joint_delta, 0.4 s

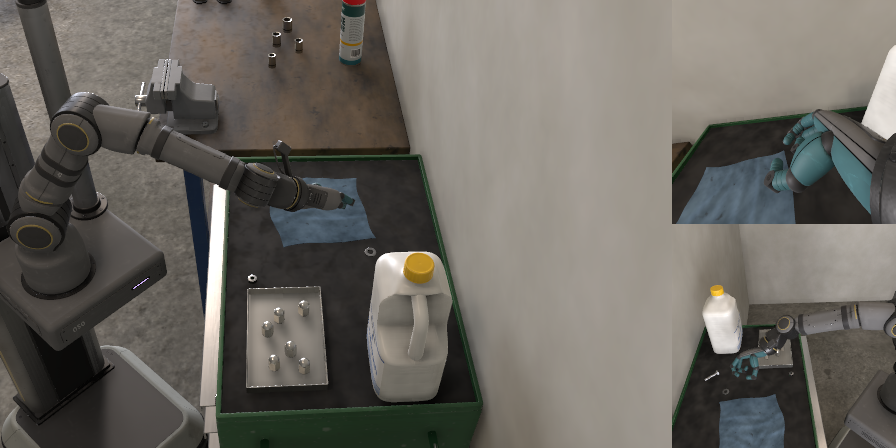R joints -46 22 -15 90 66 36 -13, 451 415 125, -32 69 -65, 93 36 -7, 14, tips 14 20 90, 14 57 91, 5 36 62. Torso joints 537. Camera 1107 -408 1099, -44 56 -71, 76 65 4

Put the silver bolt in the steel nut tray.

R414680362325400391697495t500502500i500500500m500500500
